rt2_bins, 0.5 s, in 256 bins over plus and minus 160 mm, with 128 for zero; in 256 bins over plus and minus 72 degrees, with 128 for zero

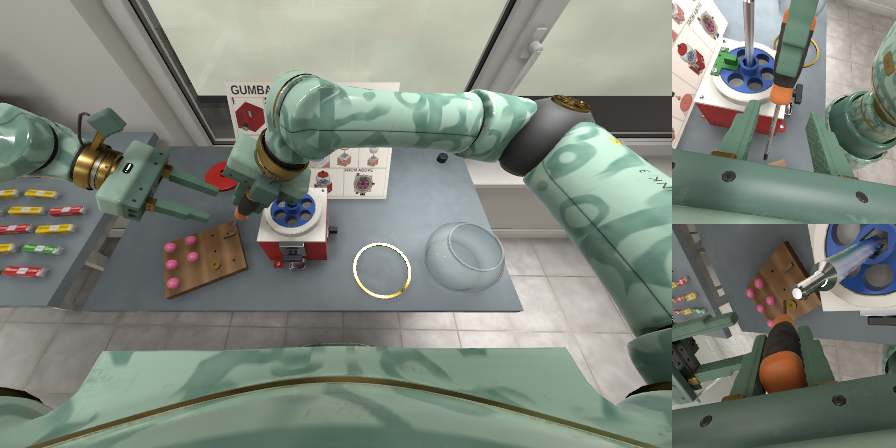R 392 152 234, 3 59 -80, -6 -80 -59, 29. L 389 226 236, -2 -80 -60, -100 2 0, 46. Base. Head 0 60. Camera 158 0 556, 50 0 -86, -1 -100 0

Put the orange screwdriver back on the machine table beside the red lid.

0 127 128 127 128 127 130 211 128 128 128 128 128 128 148 128 128 128 128 128
